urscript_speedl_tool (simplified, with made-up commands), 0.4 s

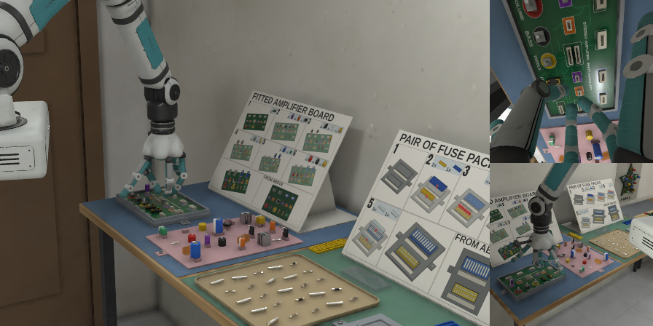R -199 591 1855, 0 100 0, 85 0 -53, 19, tips 0 -18 146, 112 -36 130, 10 14 147, -10 14 146, -111 -36 130. Base. Camera 650, 0 27 96, 100 0 0

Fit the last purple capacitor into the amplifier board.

speedl(in_tool([-0.155, 0.256, 0.003, -0.01, 0.01, 0.42]), a=5)
rq_move(223)
set_thumb([0.000, 0.000, 0.000])
set_index([0.000, 0.000, 0.000])
set_middle([0.000, 0.000, 0.000])
set_ring([0.000, 0.000, 0.000])
set_little([0.000, 0.000, 0.000])
set_base([0.000, 0.000, 0.000])
